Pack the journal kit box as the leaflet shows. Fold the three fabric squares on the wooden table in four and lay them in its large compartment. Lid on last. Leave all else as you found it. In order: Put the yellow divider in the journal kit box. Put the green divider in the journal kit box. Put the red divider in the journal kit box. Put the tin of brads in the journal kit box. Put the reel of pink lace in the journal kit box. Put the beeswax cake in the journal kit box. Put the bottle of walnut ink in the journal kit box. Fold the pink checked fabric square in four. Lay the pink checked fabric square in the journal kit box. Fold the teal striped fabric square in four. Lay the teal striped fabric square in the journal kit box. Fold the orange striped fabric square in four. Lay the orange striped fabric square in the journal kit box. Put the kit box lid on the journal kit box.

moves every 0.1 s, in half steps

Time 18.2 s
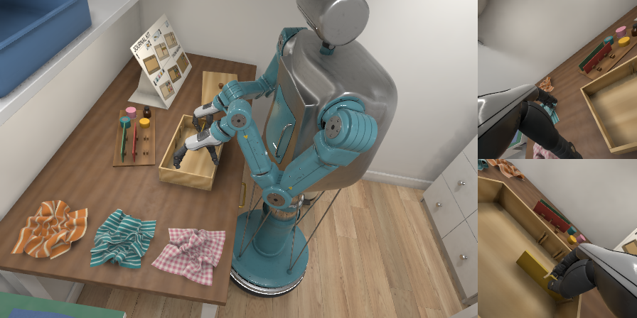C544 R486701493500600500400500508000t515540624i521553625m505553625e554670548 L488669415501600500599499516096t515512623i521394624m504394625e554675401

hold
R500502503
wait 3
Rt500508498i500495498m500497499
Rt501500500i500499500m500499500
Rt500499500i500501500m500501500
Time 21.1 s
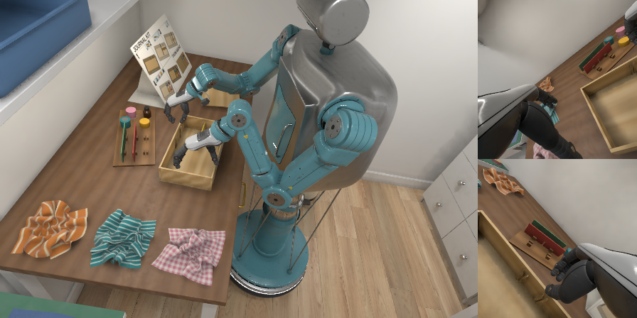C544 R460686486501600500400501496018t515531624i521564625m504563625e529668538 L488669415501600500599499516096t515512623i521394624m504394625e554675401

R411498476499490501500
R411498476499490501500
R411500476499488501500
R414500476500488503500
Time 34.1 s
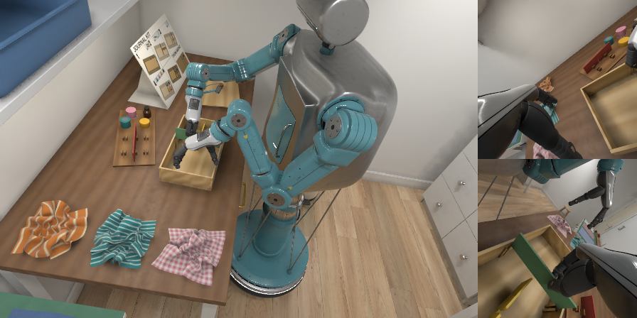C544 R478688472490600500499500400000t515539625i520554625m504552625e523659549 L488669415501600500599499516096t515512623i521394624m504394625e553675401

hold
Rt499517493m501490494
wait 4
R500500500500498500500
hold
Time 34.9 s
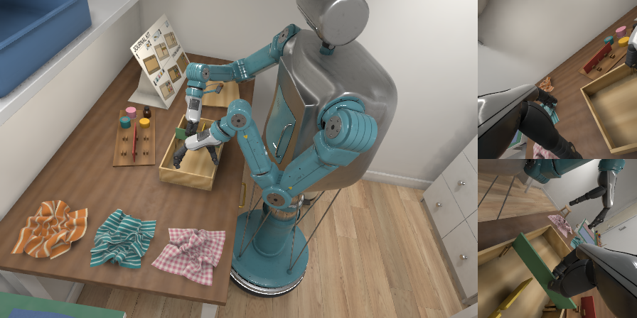C544 R478688472490600500500500400000t515539624i520554625m503551624e523659549 L488669415501600500599499516096t515512623i521394624m504394625e553675401

R500500500503496500500
hold
R500502500
R501502501500498500500
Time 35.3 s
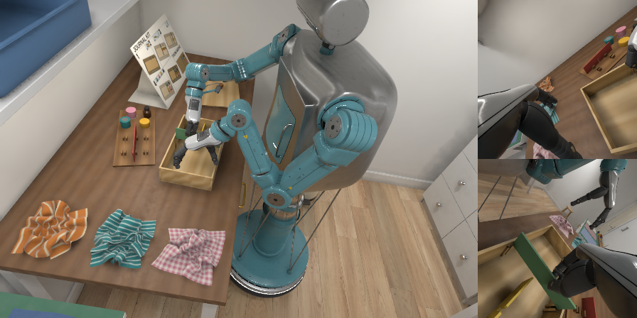C544 R478688472490600501501501400000t515539624i520554625m503551624e522659548 L488669415501600500599499516096t515512623i521394624m504394625e553675401

R501504501
R499506501
R500508500
R500506500t498518493
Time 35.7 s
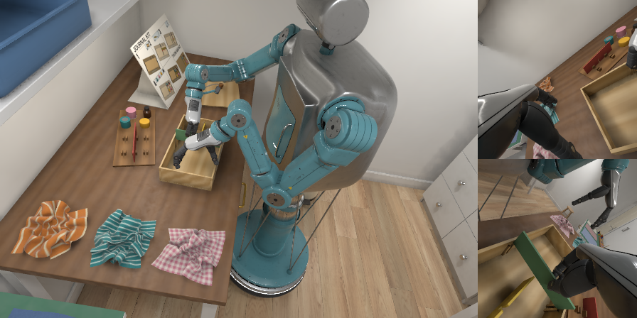C544 R478689472490600501502501400000t515539624i520554625m503551624e522659548 L488669415501600500599499516096t515512623i521394624m504394625e553675401

R500506500
R501508499
R501508499
R503508500
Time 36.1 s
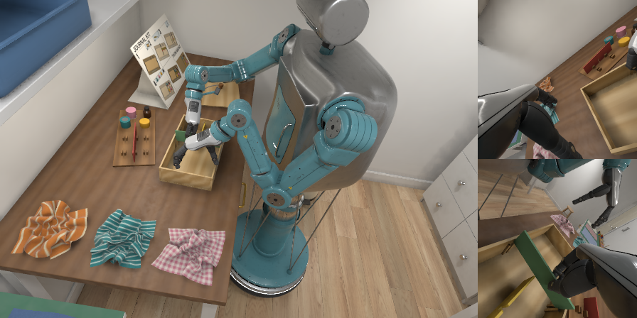C544 R477690472490600501502501400000t514539624i520554625m503551624e523659548 L488669415501600500599499516096t515512623i521394624m504394625e553675401

R501500501
hold
hold
hold
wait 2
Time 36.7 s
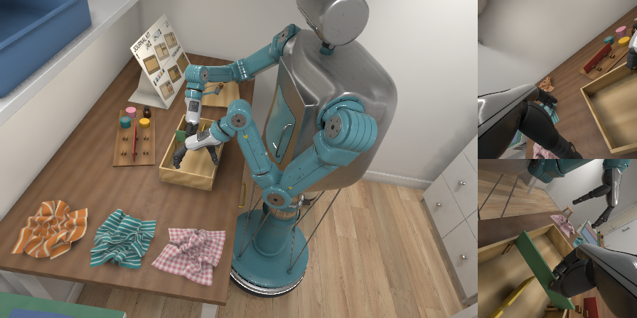C544 R478690472490600501502501400000t514539624i520554625m503551624e523659548 L488669415502600500599499516096t515512623i521394624m504394625e553675401

R503498500
hold
R500496500
R500494500
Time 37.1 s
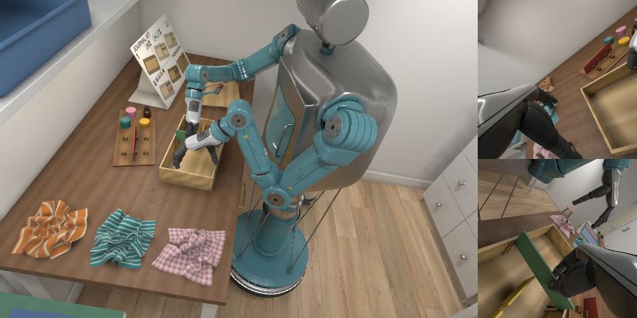C544 R478690472491600501502501400000t514539624i520554625m503551624e523659548 L488669415501600500599499516096t515512623i521394624m504394625e553675401

R500494500
R499494501
R499494501500498503500
R500496500502498504500
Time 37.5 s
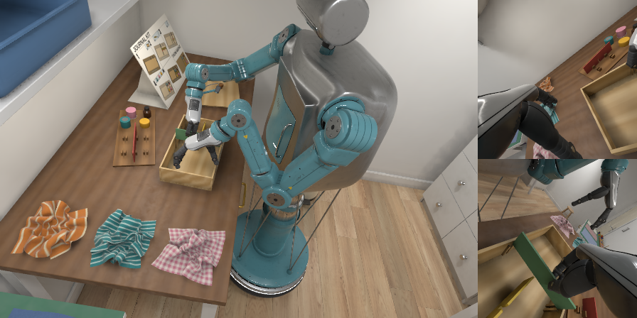C544 R478689472490599501503502400000t514539624i520554625m503551624e522658549 L488669415501600500599499516096t515512623i521394624m504394625e553675401

R501496499502500507500
R501496499502500507500
R503496500
R501496501502498504500
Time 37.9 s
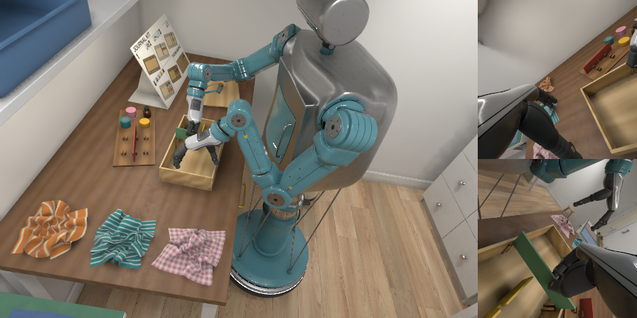C544 R478688472486599502503503400000t514539624i520554625m503551624e523658549 L488669415501600500599499516096t515512623i521394624m504394625e553675401

R500496500
R500498500500500503500
R501498499
hold
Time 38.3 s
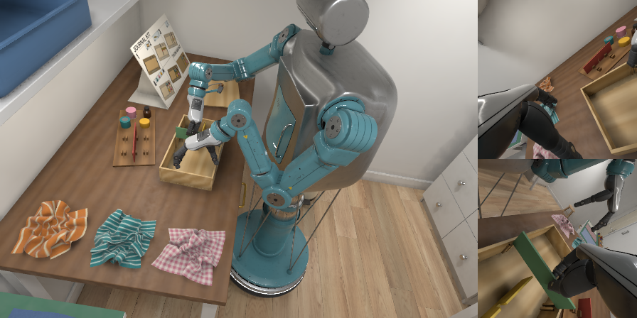C544 R478687472484599503503503400000t514539624i520554625m503551624e523658549 L488669415501600500599499516096t515512623i521394624m504394625e553675401

hold
hold
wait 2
R497502500
R497502500501498499500
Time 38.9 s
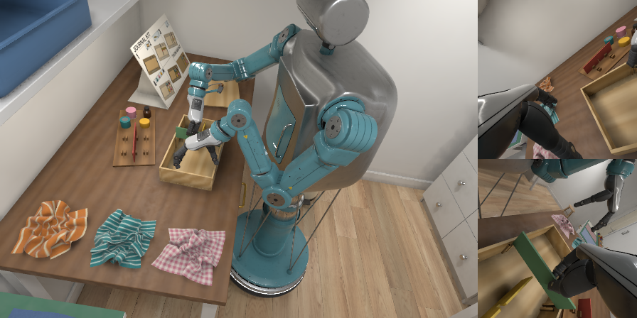C544 R478687472484599503503503400000t514539624i520554625m503551624e523658549 L488669415501600500599499516096t515512623i521394624m504394625e553675401

R497504500
R497506500500498497500
R497508500
R499508499
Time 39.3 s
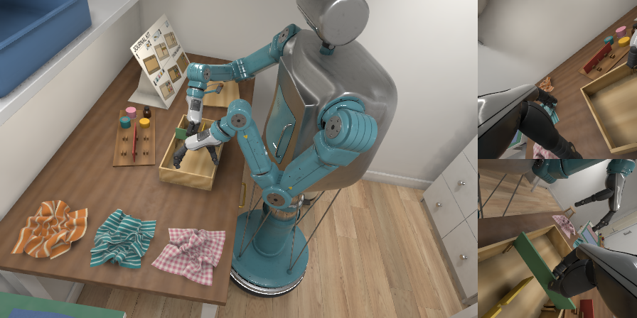C544 R478688472486599503505503400000t514539624i520554625m503551624e522658549 L488669415501600500599499516096t515512623i521394624m504394625e553675401

R500510500
R500510500
R499510501501500499500
R499510501
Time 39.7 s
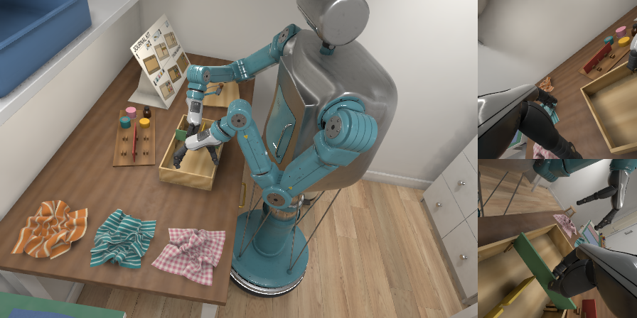C544 R478691472486599503505504400000t514539624i520554625m503551624e523659549 L488669415501600500599499516096t515512623i521394624m504394625e553675401

R499510499
R499508499
R500508500
R500510500
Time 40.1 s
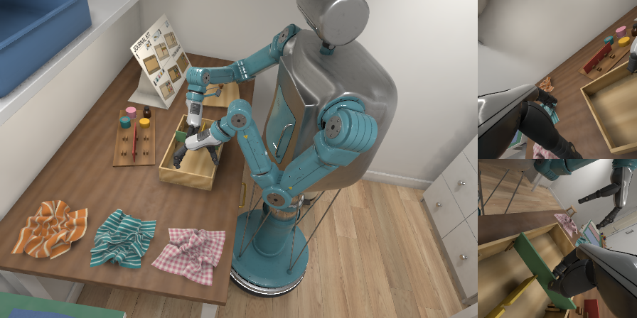C544 R478692472486599503505504400000t514539624i520554625m503551624e523659548 L488669415501600500599499516096t515512623i521394624m504394625e553675401

R500510500
R500508500
R500508500
R500510500
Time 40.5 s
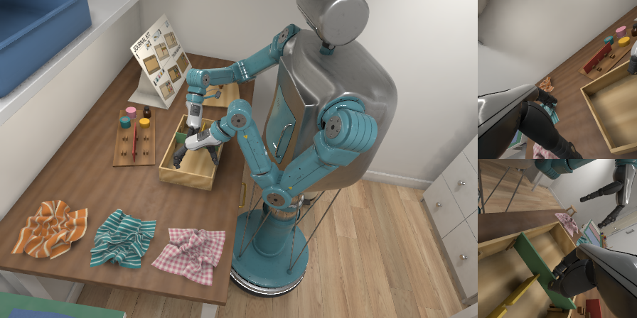C544 R478694472486599503505504400000t514539624i520554625m503551624e524659548 L488669415501600500599499516096t515512623i521394624m504394625e553675401

R500510500
R500510500t497518493i500491497m502491495
R500510500
R499510499
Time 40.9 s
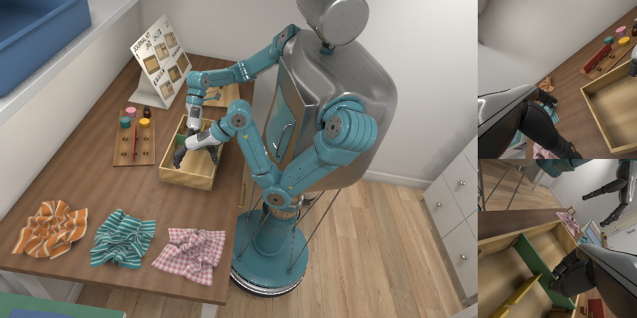C544 R478696472487599503505504400000t514539624i520554625m503551624e524660548 L488669415501600500599499516096t515512623i521394624m504394625e553675401

R499508499499500499500
R500508500
R500510500
R500510500
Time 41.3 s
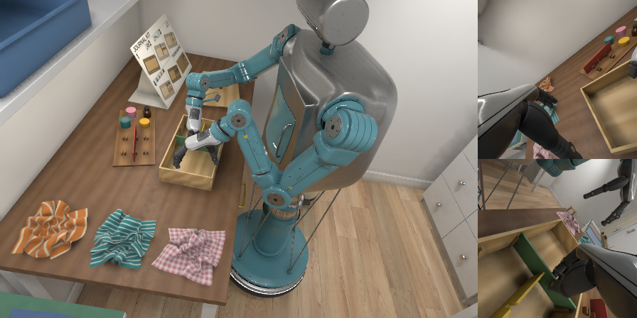C544 R478698472487599503505503400000t514539624i520554625m503551624e525660548 L488669415501600500599499516096t515512623i521394624m504394625e553675401

R500510500
R500510500
R500510500
R500508500
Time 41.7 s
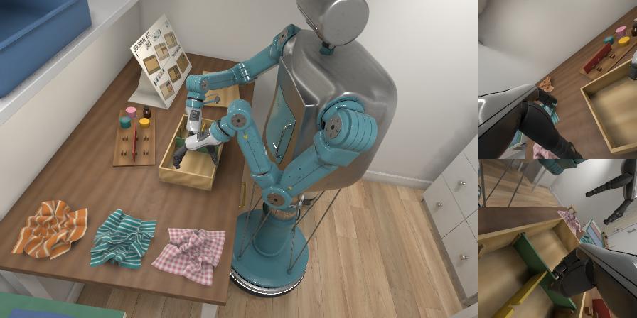C544 R478700472487599503505503400000t514539624i520554625m503551624e525661548 L488669415501600500599499516096t515512623i521394624m504394625e553675401

R499508499
R500508500
R500500500
hold
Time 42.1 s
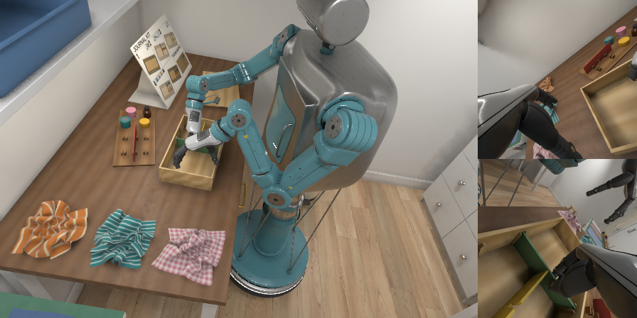C544 R478701472487599503505503400000t514539624i520554625m503551624e526661548 L488669415501600500599499516096t515512623i521394624m504394625e553675401

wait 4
Rt498517493
Rt499508497i500496498m501496498
Rt500499500i500501500m500501500
hold
Rt500499500i500502500m500502500
Rt500498500i500502500m500502500
Rt500497500i500503500m500503500
Rt500492499i500507500m500509500
